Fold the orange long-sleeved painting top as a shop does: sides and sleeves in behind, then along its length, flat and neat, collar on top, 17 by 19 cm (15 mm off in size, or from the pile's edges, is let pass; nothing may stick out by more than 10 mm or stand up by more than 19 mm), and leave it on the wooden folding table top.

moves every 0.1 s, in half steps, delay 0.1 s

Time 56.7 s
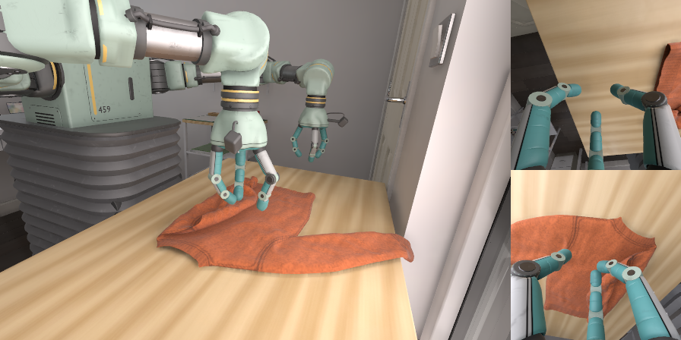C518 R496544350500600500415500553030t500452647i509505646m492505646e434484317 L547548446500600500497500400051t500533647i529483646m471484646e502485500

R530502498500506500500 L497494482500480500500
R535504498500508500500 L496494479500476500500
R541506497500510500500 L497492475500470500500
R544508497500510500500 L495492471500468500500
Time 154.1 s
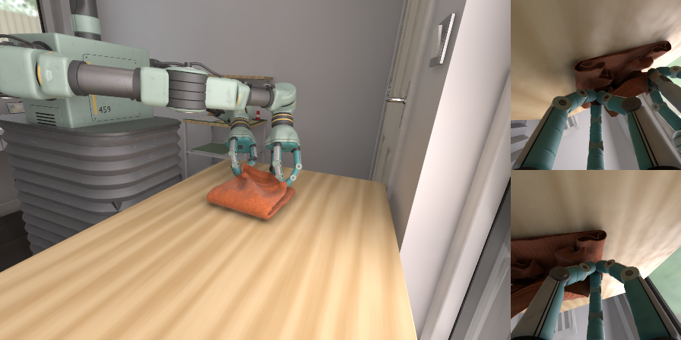C518 R523557406504587450553456428003t500491647i508503646m490505646e464501393 L494557421506565424600498506004t500509647i509497647m489494647e481531534

hold
hold
hold
hold
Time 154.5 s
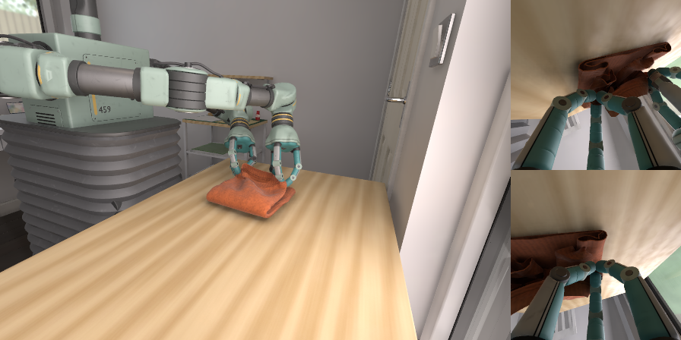C518 R523557406504587450553456428003t500491647i508503646m490505646e464501393 L493557422506565424600497506004t500509647i509497647m489494647e481531534

Rt500497500i502503500m499501499
Rm493505499
hold
Rm491506500
Rm489506501
Rm488507502
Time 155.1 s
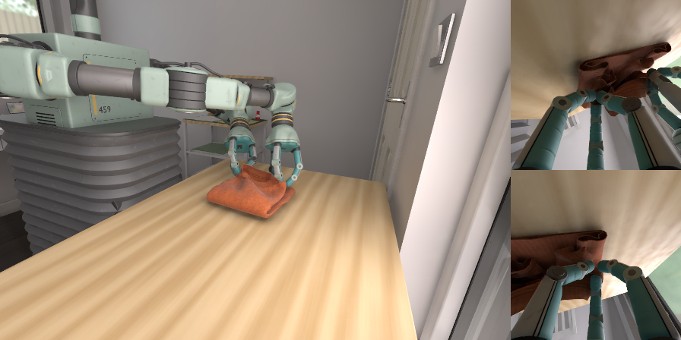C518 R523557406504587450553456428013t500489647i510506646m483510645e464501393 L493557422506565424600498506004t500509647i509497647m489494647e481531534

hold
Rm495503501
hold
hold
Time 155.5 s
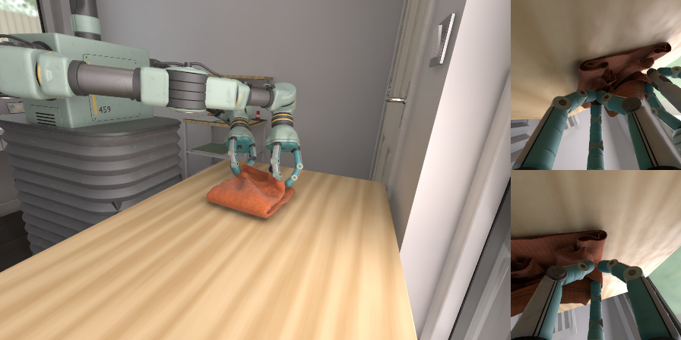C518 R523557406504587450553456428020t500489647i510506646m473516647e464501393 L493557422506565424600497506004t500509647i509497647m489494647e481531534

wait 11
R496496502503500500500
R498496506507500498500
R501496511513500497500
R504496514515500497500e498494496
R505496517518498497500e501492493
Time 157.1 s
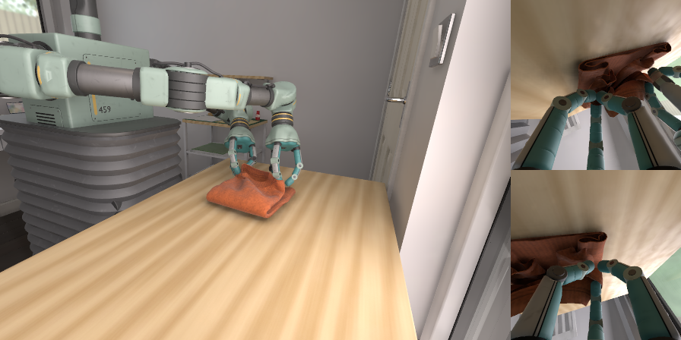C518 R524557407504589454553459426021t500489647i510506646m473516647e464501392 L493557422506565424600497506004t500509647i509497647m489494647e481531534

R506494518521498496500
R506494521522498498500
R508494522522500498500
R507494523521500496500
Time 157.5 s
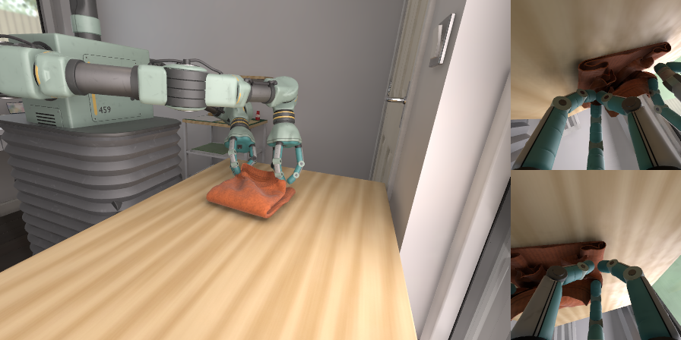C518 R525557411506594467553469421021t500489647i510506646m473516647e464500390 L493557421506565424600497506004t500509647i509497647m489494647e481531534

R508494522519500495500e498498496
R506494521518498494500e502494494
R506494518517498495500
R505494517514498496500
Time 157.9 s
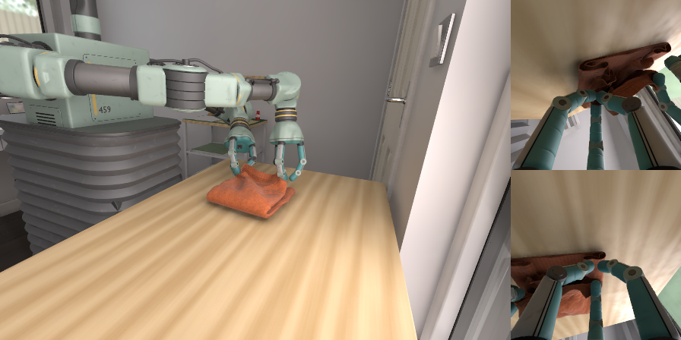C518 R527556415509597476553475419021t500489647i510506646m473516647e464499388 L493557422506565424600497506004t500509647i509497647m489494647e481531535

R503494513513500497500
R501496508507500498500
hold
hold
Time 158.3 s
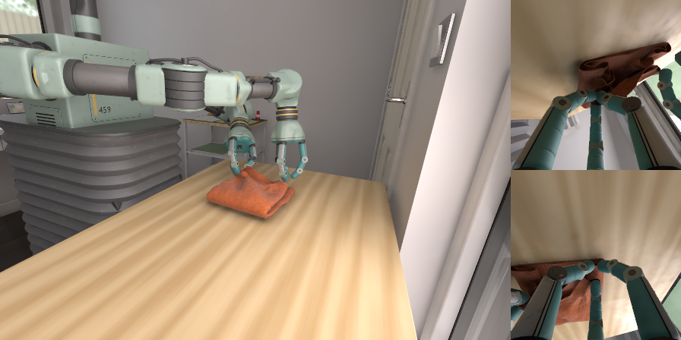C518 R528556418510598482553479417021t500489647i510506646m472516647e464500388 L493557422506565424600498506004t500509647i509497647m489494647e481531534

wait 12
Lt500503500i501497500m504502497
Lm493495499
hold
Lm491495500
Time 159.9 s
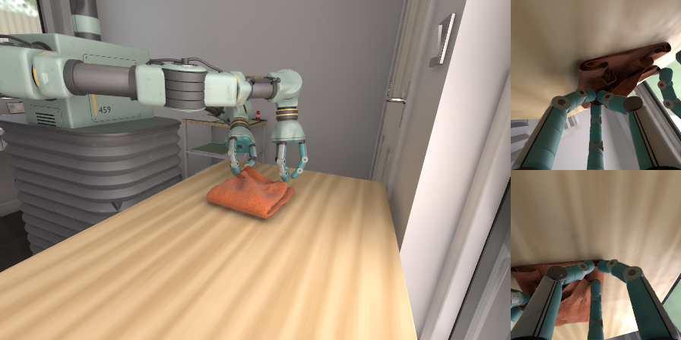C518 R528556418510598482553479418021t500489647i510506646m472516647e464500388 L493557422506565424600498506009t500511647i510495647m487493646e481531534

Lm490494501
hold
hold
Lm498499500
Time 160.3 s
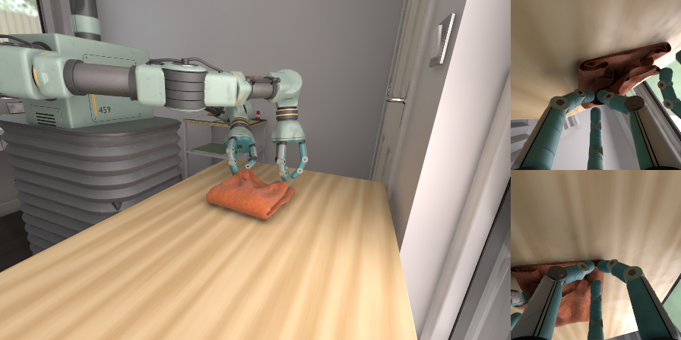C518 R528556418510598482553479418021t500489647i510506646m472516647e464500388 L493557422506565424600497506017t500512647i510495647m477486646e481531535

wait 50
Rt500498500i503501500m502498500
R495490496t500485500i513507500m505497500e500490503 L499498502501500498500
R498482493503500500500t500477500i520511500m497501500e501480498 L499498504506500499500
R499472489t500473500i524514500m489507500 L502498507510500498500
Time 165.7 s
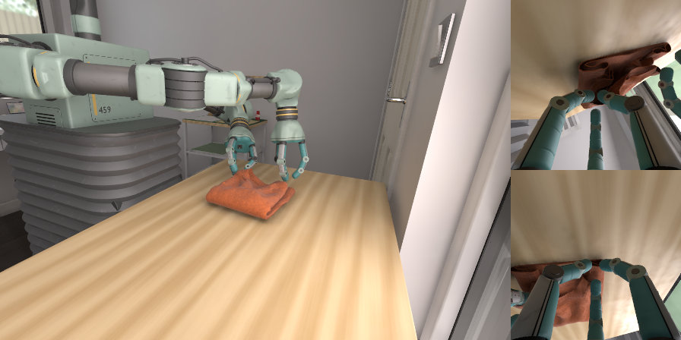C518 R528555418510598482553480418035t500475647i520511646m475514647e464498387 L494557422507565424600497506018t500512647i510495647m476486646e481531535

R498466486504500501500t500473500i525514500m481511500 L502498510513500497500
R497464485506500502500t500474500i525514500m477513500 L504498511514498496500
R495460483506500502500t500474500i524514500m476514500 L504500514515498497500
R492462481506500502500t500480500i519511500m481511500 L506500515517498498500
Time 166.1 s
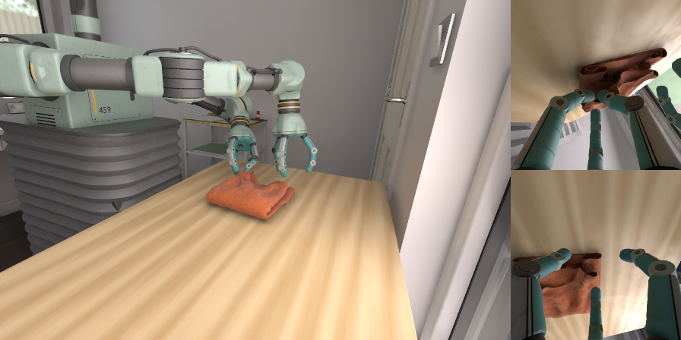C518 R529550415509598485553483417099t500442647i550528647m450528647e464494385 L495557424508571430600495507018t500512647i510495647m476486646e483529534

R490462477506500502500t500487499m488507499 L506500515520498498500
R487462474507500503500 L507498516520498498500
R486462473509500505500 L506498518521498496500
R484462469509500505500 L506498518520498498500
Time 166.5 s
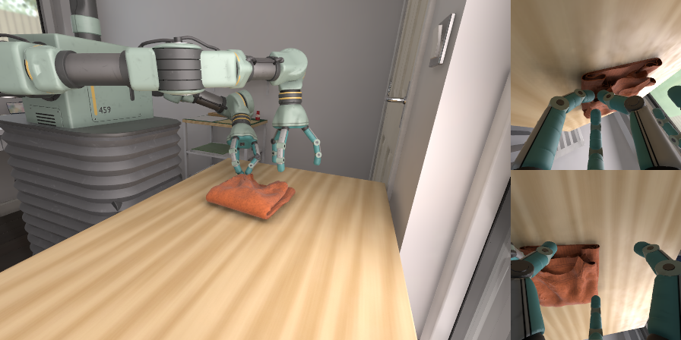C518 R527544412508599489553487416125t500429646i561535647m439535647e464490379 L496558427510578438600493507018t500512647i510495647m476486646e485525532

R481464466509500505500 L506496518520498498500
R479468462509500505500 L506496518520498498500
R477470461508500506500 L508496519520498498500
R477472461508500506500 L508496519520498498500
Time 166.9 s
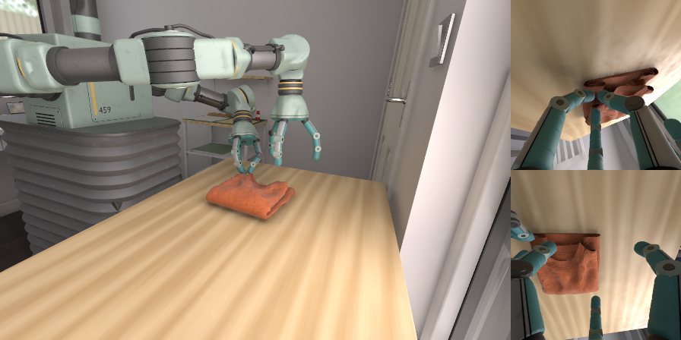C518 R524538406505600495554493416125t500429646i561535647m439535647e463487370 L498558431512585448599491507018t500512647i510495647m476486646e488521530

R477474461506500505500 L509496520518498497500
R476476460506500505500 L509496520514500498500
R476480460506500505500 L508494522510500498500
R478484464506500505500 L508490522
